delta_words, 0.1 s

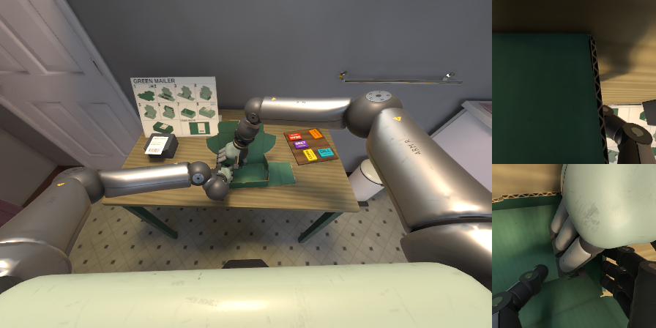R -75 592 433, -35 93 1, -93 -35 -4, 65, tips 0 -42 145, 23 41 146, 0 41 146, -23 41 147. L -115 623 430, -9 65 76, -100 -9 -5, 27, tips 0 23 145, 23 -22 147, 0 -21 147, -23 -21 146. Base. Camera 1460, 0 80 60, 100 0 0

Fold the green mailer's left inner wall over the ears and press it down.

R right 7 down 25 near 2 cw 1 tipright 5 close 15t500500500i500489500m500490500r500492499 L left 1 down 4 away 1 tipaway 0 open 1t500500500i500494502m500500500r500500500 B500500500
